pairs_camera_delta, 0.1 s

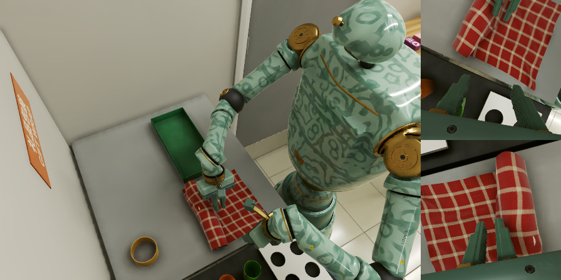R 31 217 1029, 14 82 56, -89 36 -30, 14. L 129 265 909, -26 34 90, 76 -51 41, 60. Base. Camera 1026, 1 -61 -79

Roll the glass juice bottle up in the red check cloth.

R: position x=-36 y=+11 z=-17 | L: position x=+0 y=+0 z=+0 | base forward=+0 left=+0 turn_left=+0.0
